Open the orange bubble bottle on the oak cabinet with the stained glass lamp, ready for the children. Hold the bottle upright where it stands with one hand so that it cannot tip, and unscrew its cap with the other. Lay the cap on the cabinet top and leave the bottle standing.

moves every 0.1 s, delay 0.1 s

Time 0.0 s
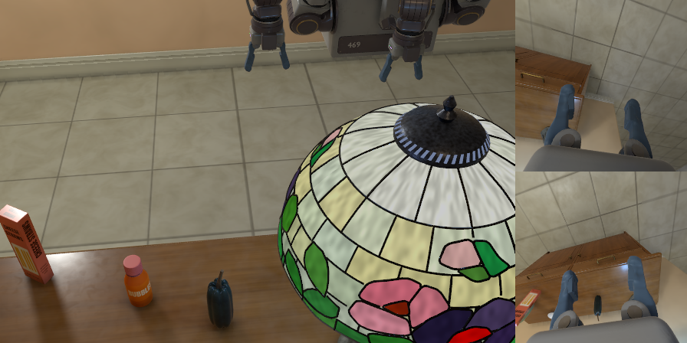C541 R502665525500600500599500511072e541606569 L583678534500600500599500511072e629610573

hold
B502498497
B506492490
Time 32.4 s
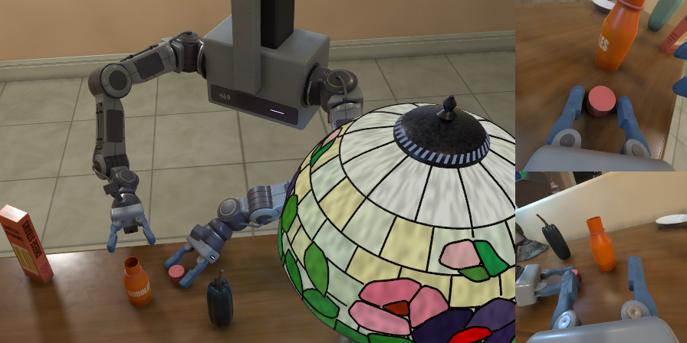C541 R428727444527507404404500473072e405682538 L451741434431545443437500577048e549702472

L501498500
L502491502
L504482503500500500524
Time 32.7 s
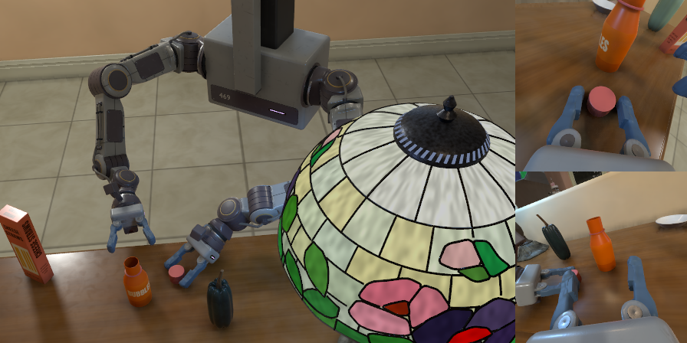C541 R428727444527507404404500473072e405682538 L451741434431545443437500577048e549702472

L507471506
L510465508
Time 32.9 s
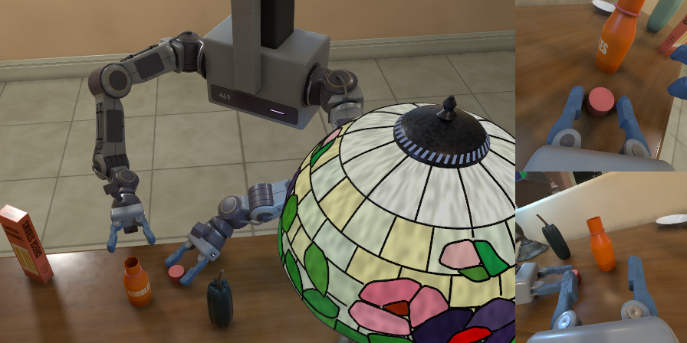C541 R428727444527507404404500473072e405682538 L452737435431545443437500577049e551700472

L512462509
L511464509
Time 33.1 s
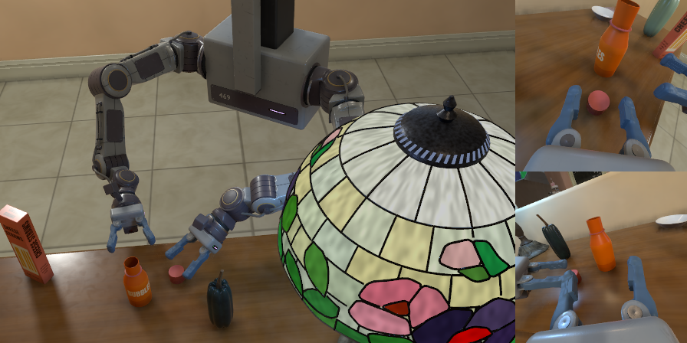C541 R428727444527507404404500473072e405682538 L454731437431545443437500577063e553696471

L509471508
L507479506
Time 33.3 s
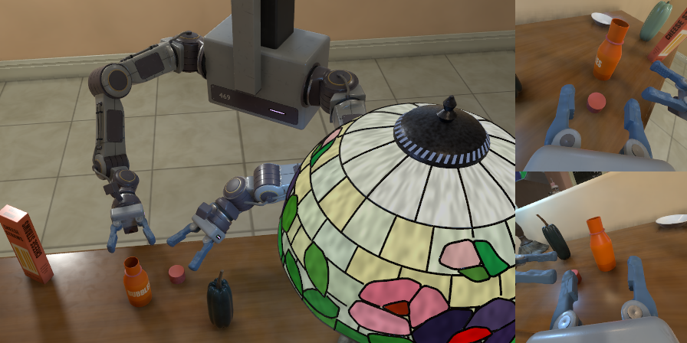C541 R428727444527507404404500473072e405682538 L456725438431545443437500577072e555694471

L504488503
L502495501
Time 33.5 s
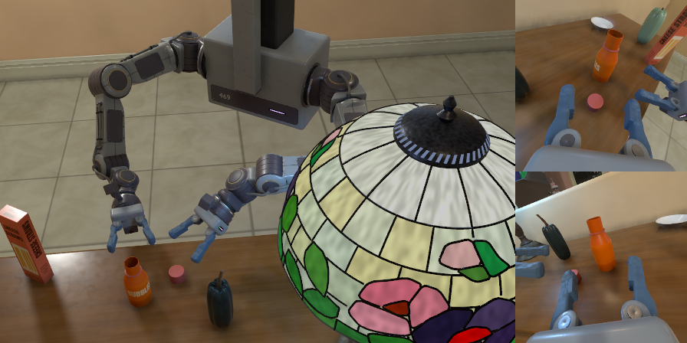C541 R428727444527507404404500473072e405682538 L457721439431545443437500577072e556692471

hold
hold
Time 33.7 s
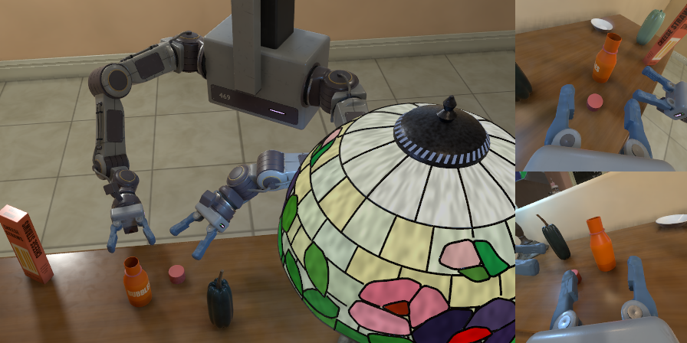C541 R428727444527507404404500473072e405682538 L457721439431545443437500577072e556692471

hold
hold
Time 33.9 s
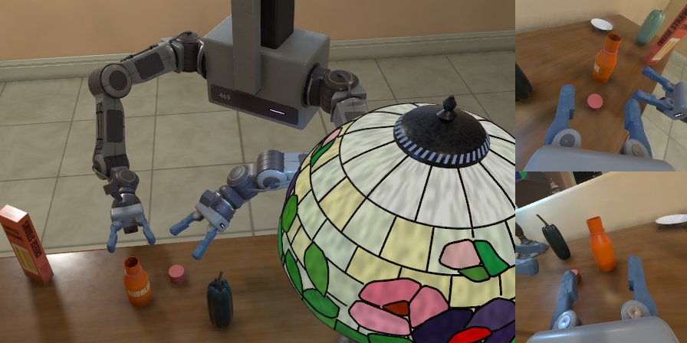C541 R428727444527507404404500473072e405682538 L457721439431545443437500577072e556692471

hold
hold
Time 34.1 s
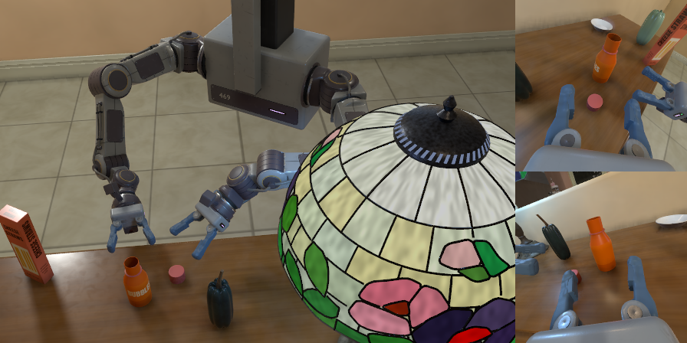C541 R428727444527507404404500473072e405682538 L457721439431545443437500577072e556692471

hold
hold
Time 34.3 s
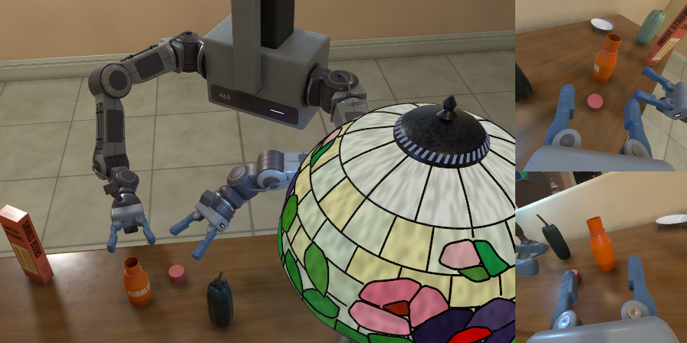C541 R428727444527507404404500473072e405682538 L457721439431545443437500577072e556692471

hold
hold
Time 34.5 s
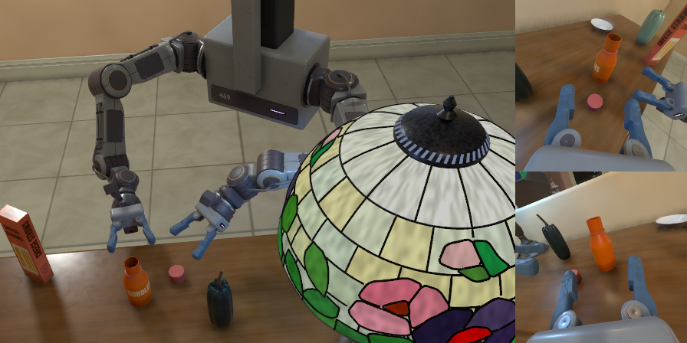C541 R428727444527507404404500473072e405682538 L457721439431545443437500577072e556692471

done
